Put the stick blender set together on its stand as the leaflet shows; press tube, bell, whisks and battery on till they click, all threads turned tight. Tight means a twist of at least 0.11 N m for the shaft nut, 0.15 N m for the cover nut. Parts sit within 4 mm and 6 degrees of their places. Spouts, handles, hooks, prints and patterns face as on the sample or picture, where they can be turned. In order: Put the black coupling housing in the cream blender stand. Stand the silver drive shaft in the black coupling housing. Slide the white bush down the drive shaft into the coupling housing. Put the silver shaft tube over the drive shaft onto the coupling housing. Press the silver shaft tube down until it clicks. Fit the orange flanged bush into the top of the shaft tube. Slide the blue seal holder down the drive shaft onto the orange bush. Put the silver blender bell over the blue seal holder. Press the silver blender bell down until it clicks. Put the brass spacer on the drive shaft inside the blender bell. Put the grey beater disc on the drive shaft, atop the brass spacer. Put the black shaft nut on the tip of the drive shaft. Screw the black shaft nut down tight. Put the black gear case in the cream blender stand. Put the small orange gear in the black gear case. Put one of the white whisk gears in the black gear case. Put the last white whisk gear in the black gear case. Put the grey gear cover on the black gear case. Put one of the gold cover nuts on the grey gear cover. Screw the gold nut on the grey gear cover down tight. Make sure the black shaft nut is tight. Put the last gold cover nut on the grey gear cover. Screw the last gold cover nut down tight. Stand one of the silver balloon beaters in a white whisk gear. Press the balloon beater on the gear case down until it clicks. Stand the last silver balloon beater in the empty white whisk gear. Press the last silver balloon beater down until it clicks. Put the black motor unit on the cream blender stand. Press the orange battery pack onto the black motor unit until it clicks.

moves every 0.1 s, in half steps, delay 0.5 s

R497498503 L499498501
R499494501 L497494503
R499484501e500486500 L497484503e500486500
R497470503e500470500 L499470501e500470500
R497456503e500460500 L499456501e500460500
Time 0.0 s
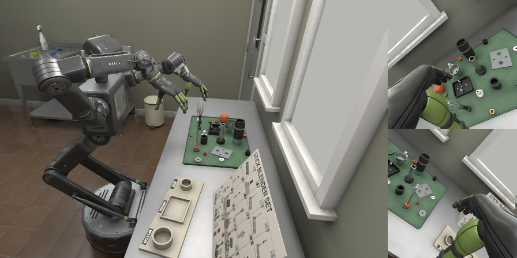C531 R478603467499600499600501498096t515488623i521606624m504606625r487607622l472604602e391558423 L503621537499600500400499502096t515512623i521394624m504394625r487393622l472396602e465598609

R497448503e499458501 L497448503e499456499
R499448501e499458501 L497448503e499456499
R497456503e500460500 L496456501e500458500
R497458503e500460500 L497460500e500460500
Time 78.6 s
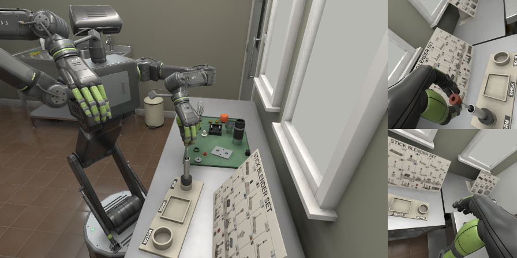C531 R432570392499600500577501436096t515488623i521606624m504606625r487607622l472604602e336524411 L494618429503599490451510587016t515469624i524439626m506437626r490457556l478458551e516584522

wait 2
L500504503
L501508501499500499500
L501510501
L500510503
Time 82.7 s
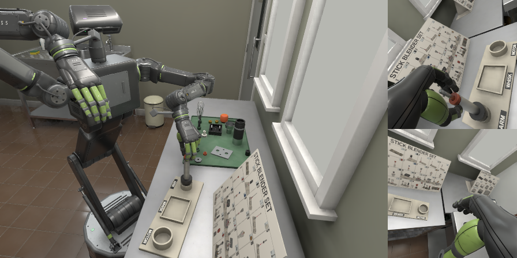C531 R432570392499600500577501436096t515488623i521606624m504606625r487607622l472604602e336524411 L494635429503600491451509587027t515474624i524433625m506431626r490458558l478459553e516593524

Lr500500502l500500501
Lt500496501i499506500m500506500r500501501
Lt500491501
Lt500496500i500506499m500506499
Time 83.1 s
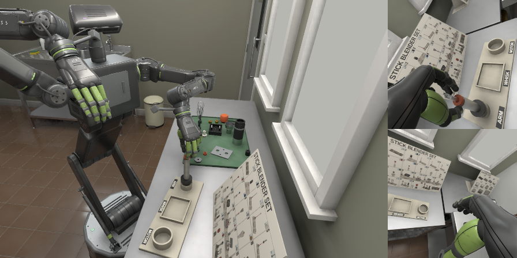C531 R432570391499600500577501436096t515488623i521606624m504606625r487607622l472604602e336524411 L494631429499600500451500587028t515474624i524432626m506431626r490459564l479461558e515589521

Lt500494500i500505500m500506500
Lt500497499i500502500m500503499
Lt500496499i500502500m500502499r500499498l500499498
Lt500498499m500502499r501500500l501500500
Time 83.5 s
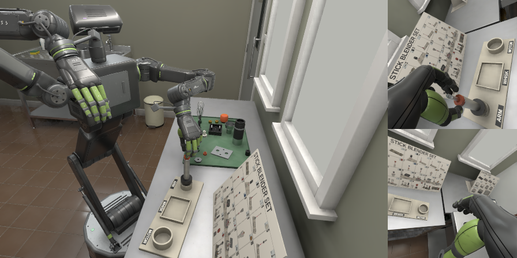C531 R432570392499600500577501436096t515488623i521606624m504606625r487607622l472604602e336524411 L494631429499600500451499587020t515471625i524436626m506435626r490460566l479461560e515589521

L500504503t500497499i500502499r500500499l501500499
L500512503t499500500i500501500m500499500r500500501l500500501
L499516501t500498500i500501500m500499500r500500499l500500499
L499514501t500499500i500501500m500499500r500500497l500500498
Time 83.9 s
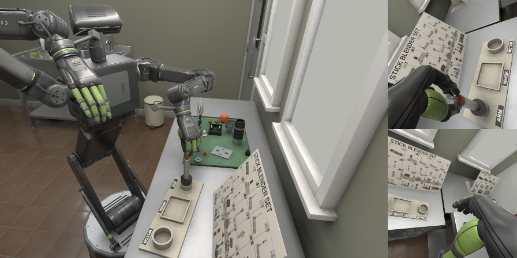C531 R432570392499600500577501436096t515488623i521606624m504606625r487607622l472604602e336524411 L494631429499600500451499587010t515465624i524440625m506440625r490459565l478461559e515589521

L500518503m500500501
L500522503l500500498
L499528504r500499498l500499498
L500534506
L500540506
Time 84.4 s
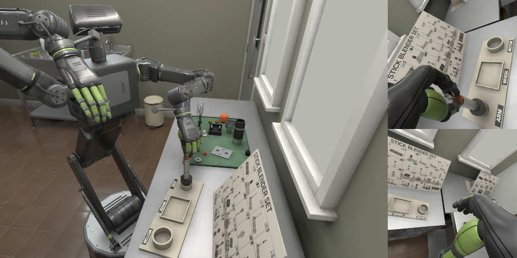C531 R432570392499600500577501436096t515488623i521606624m504606625r487607622l472604602e336524411 L494633429499600500451499587007t515464624i524442625m506442623r490460565l479461559e515591521

L500544506
L500546506
hold
hold
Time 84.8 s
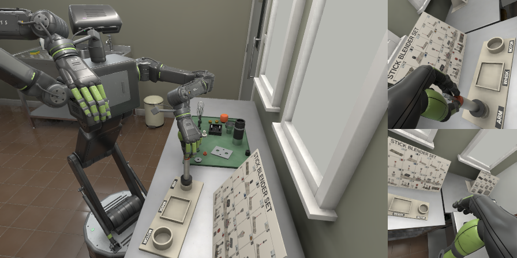C531 R432569392499600500577501436096t515488623i521606624m504606625r487607622l472604602e336524411 L494634429500600499451501587005t515463623i524443625m506443623r490459561l478460556e515591521

L501550504
L501552504
hold
hold
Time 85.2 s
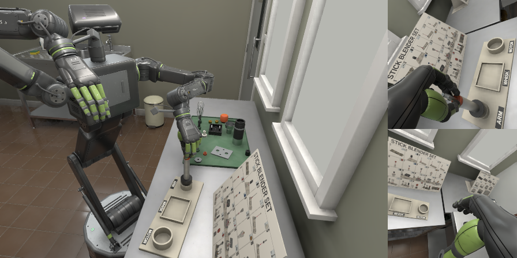C531 R431569392499600500577500436096t515488623i521606624m504606625r487607622l472604602e336524411 L494634429500600498451502587005t514463623i524442625m506443622r490459561l478460555e515592521

L500538506
L500524506
L501508504e500496500
L500492506e501486501
L499476504t501501500i500499500m500497502r500500501l501500501
L499458504t500504501i500497501m500496502r500500502l500500502
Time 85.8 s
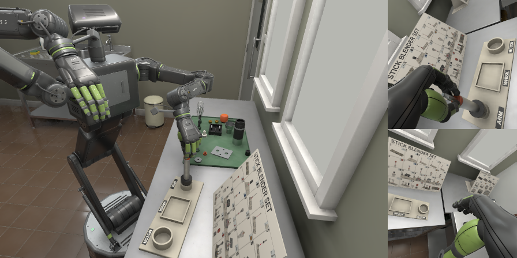C531 R431569392499600500577500436096t515488623i521606624m504606625r487607622l472604602e337524411 L494634429500600499451501587005t515463623i524442625m506443622r490459561l478460555e515592521

L497444503t500506501i500496501m500496501l500500503
L497440503i500496500r500500502l500500502
L499448501i500498500r500500502
L499462501r500500502l500501501
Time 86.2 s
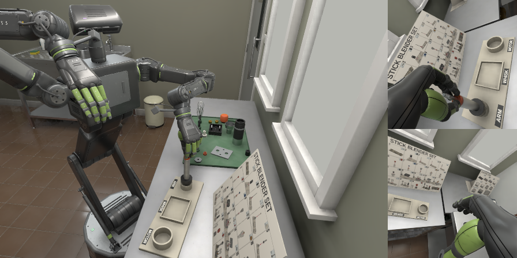C531 R432570391499600500577501436096t515488623i521606624m504606625r487607622l472604602e336524411 L495632429499600501451499587006t515463623i524442625m506442624r490459561l479460555e515589520

L500478503
Lr500501501
L500498503r500501501l501500501
hold
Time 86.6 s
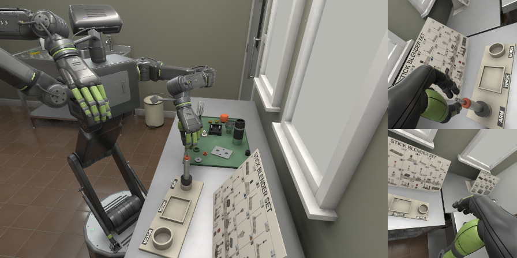C531 R432570392499600500577501436096t515488623i521606624m504606625r487607622l472604602e336524411 L494620429499600500451499587015t515468624i524438625m506438625r490459564l478460558e515584520

hold
Lt500505501i500494501m500503497
Lt499517503i498479503m499514485
Lt500532501i495466501m499518468
Lt500536498i495465497m500513459
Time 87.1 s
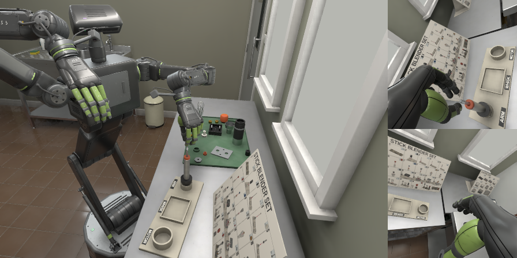C531 R432570392499600500577501436096t515488623i521606624m504606625r487607622l472604602e336524411 L494618429499600501451499587016t515469624i524438626m506438625r490460566l479461560e515582519

Lt501527496i494477495m501504470
Li495490497m501501485
Lm501501494
Lm500500495
hold
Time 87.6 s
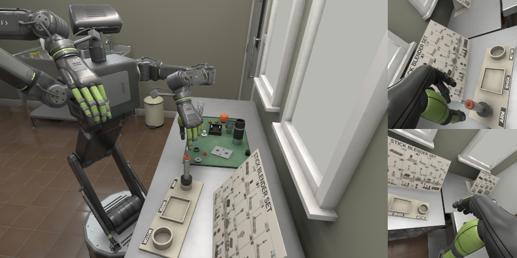C531 R432570392499600500577501436096t515488623i521606624m504606625r487607622l472604602e336524411 L494618429499600501451499587052t515498626i520405627m505457593r490460566l479461560e515582519

hold
L506506523500492500500t500487501i500513501
L513514544499484501500t500484500i500517499
L526514568499474501500t499485498i500515496e510504558
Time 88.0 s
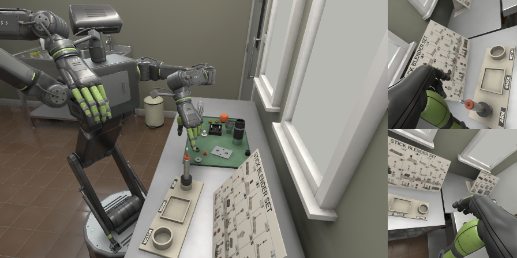C531 R432570392499600500577501436096t515488623i521606624m504606625r487607622l472604602e336524411 L494618429499600501451499587071t515512623i515395624m506457576r490460566l479461560e515582519

L538512586499468501500t500490492i501514484e510500575
L547510595499466501500t500488484i501511484
L547508595499464501500i501510489
L547508595499464501500t501489490i501508497
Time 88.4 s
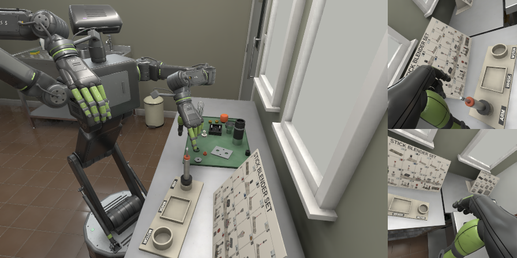C531 R432570391499600500577501436096t515488623i521606624m504606625r487607622l472604602e336524411 L496620433498600500446499584054t515501624i515407625m506456574r490460566l479461560e516584523

L548508593499464501500t501491496
L550508592499466501500t500497499
L546508590499466501500t500497500
L547510592499464501500e476496584
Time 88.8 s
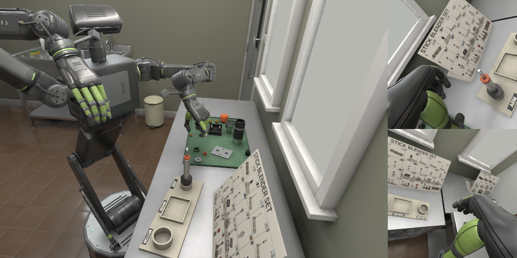C531 R432570392499600500577501436096t515488623i521606624m504606625r487607622l472604602e336524411 L505622452498600498426500568031t516486610i516423608m506456574r490460566l479461560e517584541

L548510590499464501500t500502499i500501499
L548510590499464501500t500500499i500503499m500500498r500500498l500500498
L548512590497464500500t500499500i500500499m501500500r500500501l500501500
L548514590497466500500i500499500m500500501r500500501
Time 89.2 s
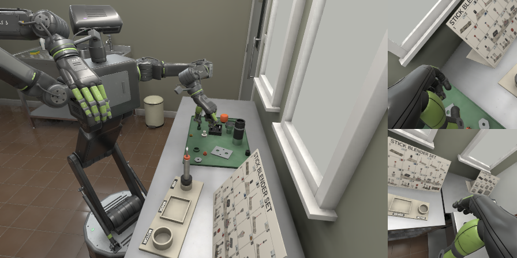C531 R432570392499600500577501436096t515488623i521606624m504606625r487607622l472604602e336524411 L516624472497600496411500546021t516479607i517429608m506456574r490460566l479461560e514586560

L547516589497466500500m500500501l500500501
L547516589499464499500
L547516589499464499500
L546518588497464500500
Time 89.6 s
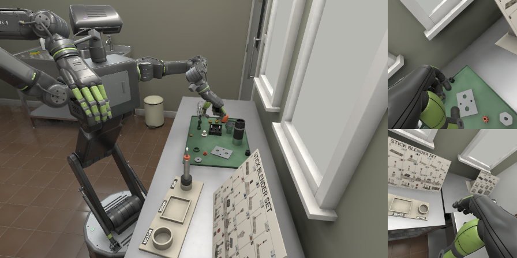C531 R432570392499600500577501436096t515488623i521606624m504606625r487607622l472604602e336524411 L527627492498600493402499520019t516478606i517431607m506456573r490460565l479461559e507586577

L546520588497464500500
L547522586499464499500
L547524586499464499500
L547526586499464499500
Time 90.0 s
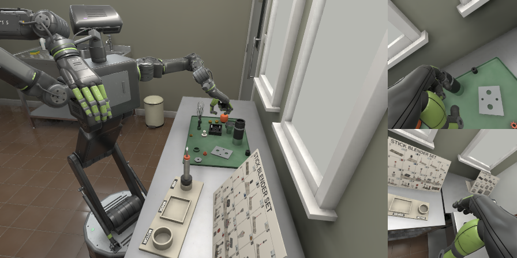C531 R432570392499600500577501436096t515488623i521606624m504606625r487607622l472604602e336524411 L538631511500600491400499493019t516477607i517429607m506456574r490460566l479461560e498585590

L544528586499466499500
L544530583499466499500
L544530583499464499500
L543534582497464497500
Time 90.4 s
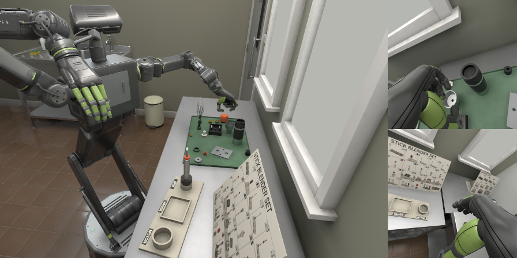C531 R432570392499600500577501436096t515488623i521606624m504606625r487607622l472604602e336524411 L549637530503599489406499466019t516477607i517429607m506456574r490460566l479461560e491584597

L543536582499464496500
L541540580500464497500
L540544576500464497500
L538550575499464496500
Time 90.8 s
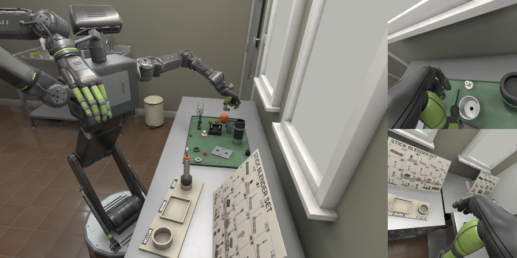C531 R432569392499600500577501436096t515488623i521606624m504606625r487607622l472604602e336524411 L560644549506599489418499443019t516477607i517429607m506456574r490460566l479461560e488583599

L536556572500466497500
L528560559500468497500
L520560545500470497500
L511548531500476497500
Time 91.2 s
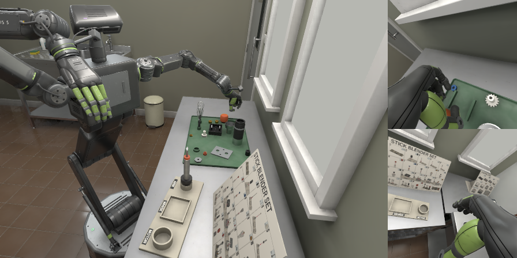C531 R432569392499600500577501436096t515488623i521606624m504606625r487607622l472604602e336524411 L570653567511599490437499422019t516477607i517429607m506456574r490460566l479461560e490584598

L506532517500484497500e518508482
L500516506
hold
hold
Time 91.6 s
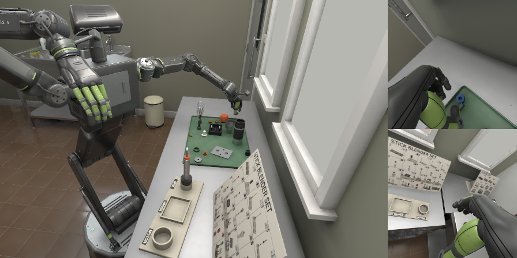C531 R432570392499600500577501436096t515488623i521606624m504606625r487607622l472604602e336524411 L577667580514599492458499409019t516477607i517429607m506456574r490460566l479461560e495588592

hold
hold
hold
L497496497
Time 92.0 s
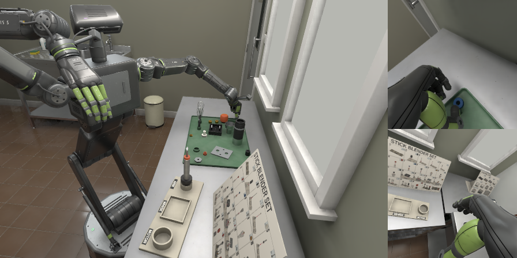C531 R432570392499600500577501436096t515488623i521606624m504606625r487607622l472604602e336524411 L578672583516598493465499406019t516477607i517429607m506456574r490460566l479461560e498590590

L496496496
L497496497
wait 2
L501496510500496500500t500505500i499494500
L503494520500492500500t498512506i498487507
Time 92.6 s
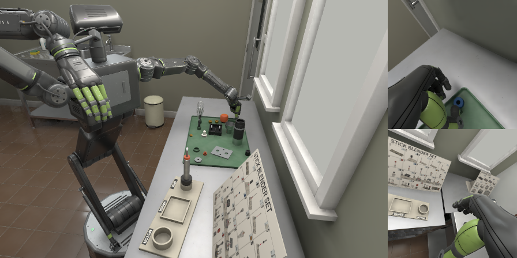C531 R432570392499600500577501436096t515488623i521606624m504606625r487607622l472604602e336524411 L577672582516599493464500407019t516477607i517429607m506456574r490460566l479461560e498590590

L504494527500490500500
L504494527500490500500i499493506
L504494524500490500500t499503503
L504494521500492500500
L501496513500494500500t500501501
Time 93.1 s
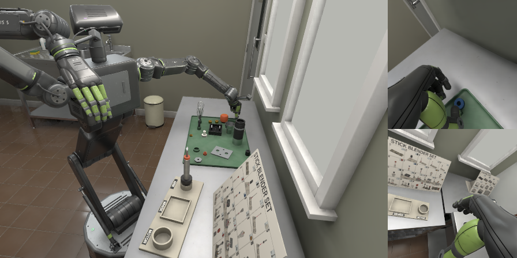C531 R432570392499600500577501436096t515488623i521606624m504606625r487607622l472604602e336524411 L578671585516599494467500406027t516482608i516423609m506456574r490460566l479461560e498590590

L499496504t501500500
hold
hold
L499510501
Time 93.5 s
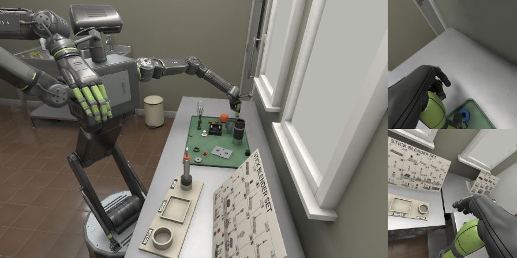C531 R432570392499600500577501436096t515488623i521606624m504606625r487607622l472604602e336524411 L580671590516599495474499403038t514489614i515416615m506456574r490460566l479461560e498590589

L499522501
L500524500
L500520500
L499514499
L499510499
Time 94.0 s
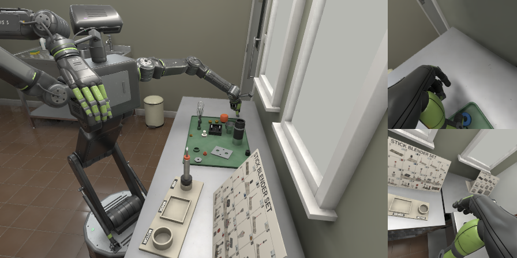C531 R432570392499600500577501436096t515488623i521606624m504606625r487607622l472604602e336524411 L580671591516599495475499403038t515489614i515416615m506456574r490460566l479461560e499591588

L504506496
L511504491
L514504486
L511504483
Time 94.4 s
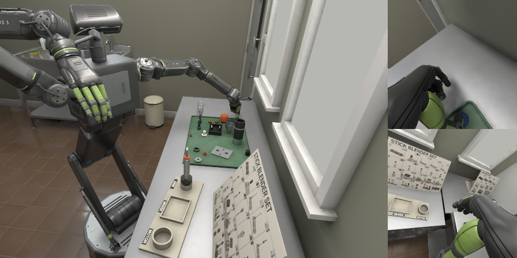C531 R432570392499600500577501436096t515488623i521606624m504606625r487607622l472604602e336524411 L580677591516599495475499403038t515489614i515416615m506456574r490460566l479461560e500593586

L507504479t500502501
L501504476
L497504475
L496504473t499503502
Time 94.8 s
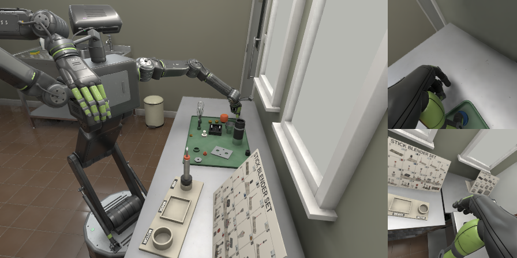C531 R432569392499600500577501436096t515488623i521606624m504606625r487607622l472604602e336524411 L582677590516599495475499403037t515489613i515416615m506456574r490460566l479461560e502594584

L496504473
L496502476t498504501
L497494483
L499486490t499499496i501506492
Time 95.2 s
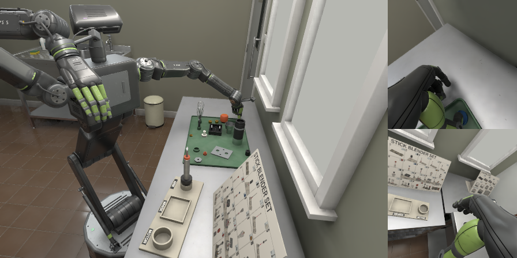C531 R432570392499600500577501436096t515488623i521606624m504606625r487607622l472604602e336524411 L583677586516599495475499403037t516488613i515416615m506456574r490460566l479461560e503595583

L497478492t502488492i502512492
L494476486t503487493i502511494
L490480476501498499500t500499500i499499501r500500499
L489488472500496500500t500498498i500502499m500500497r500500497l500500498
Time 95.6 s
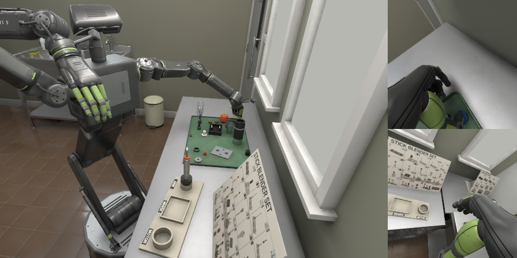C531 R432570392499600500577501436096t515488623i521606624m504606625r487607622l472604602e336524411 L582677582516599494475499403038t515489614i515416615m506456574r490460566l479461560e503594582

L490492470500496500500t500497498i500502499m500500499r499500500l501500500
L491494475t500502501i501503499r500500501l500500501
L494496483t500502499i501504499m500500499r500499499l500500499
L496496493t500500499i500501500m500500501r500500501l500500501
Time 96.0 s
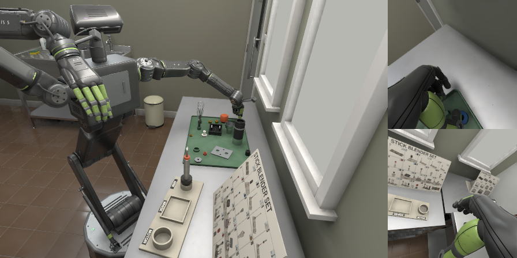C531 R432570392499600500577501436096t515488623i521606624m504606625r487607622l472604602e336524411 L582673579516599495475499403022t517480607i517428608m506456574r490460566l479461560e503593583

Lt501495498i500502500m500500499r500500499l500500499
Li500499501m500500502r500500501l500500501
L497498500500498500500t500499500i500501500m500500501
L497510497500490500500t500499500i500499500
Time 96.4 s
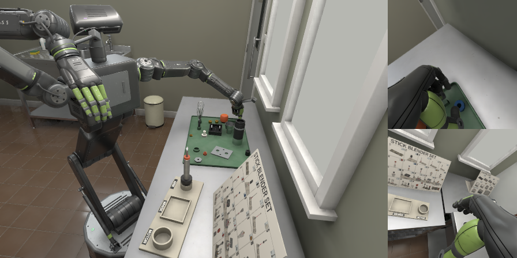C531 R432570392499600500577501436096t515488623i521606624m504606625r487607622l472604602e336524411 L580672574516599496478500403023t516481608i517429608m506456573r490460566l479461560e503593582

L496524496500484500500
L497528497500486500500
L499524499
L496518499500498500500
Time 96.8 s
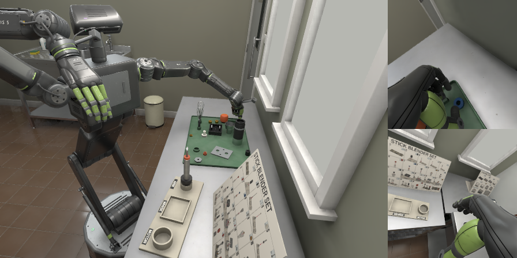C531 R432570392499600500577501436096t515488623i521606624m504606625r487607622l472604602e336524411 L580672573516599496478500403019t517477606i517430608m506456573r490460565l478461559e503593582

L496512499e507502490
L497508500
L499506499
L497504500
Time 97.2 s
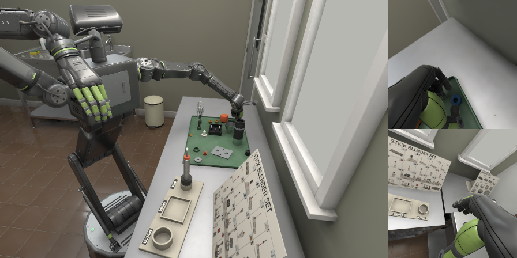C531 R432570392499600500577501436096t515488623i521606624m504606625r487607622l472604602e336524411 L580677573517599497487500401019t517477606i517429608m506456574r490460566l478461560e506597577

hold
hold
Lt500496501i500505501
hold
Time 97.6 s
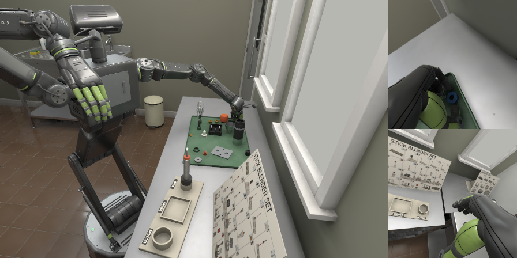C531 R432570392499600500577501436096t515488623i521606624m504606625r487607622l472604602e336524411 L580681573516599497487499401019t517477606i517429608m506456574r490460566l478461560e506597576

hold
Lt500497500i500504500
hold
Lt500498500
Lt500497500i500502500
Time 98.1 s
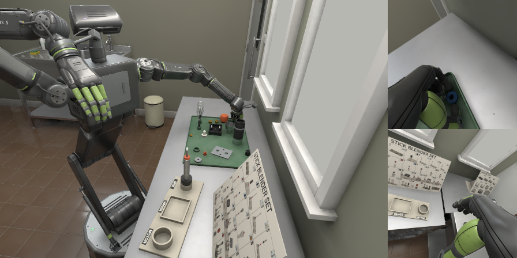C531 R432570392499600500577501436096t515488623i521606624m504606625r487607622l472604602e336524411 L580681572517599497487499401016t517475606i517432608m506456574r490460566l478461560e506597576

Lt500499500i500501500
Li500503499m500500499r500500499l501500499
Lm500500497r500500497l501500497
Lt500498500i500504499
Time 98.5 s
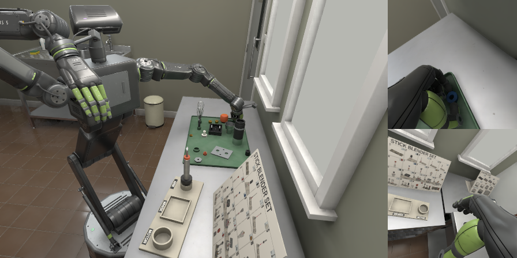C531 R432570392499600500577501436096t515488623i521606624m504606625r487607622l472604602e336524411 L580681573517599497487499401010t517472606i518436608m506456574r490460566l478461560e506597576

Lm500500497r500500497l500500497
Lm500500497r500500497l500500498
hold
Lm500500497r500499498l500499498
hold
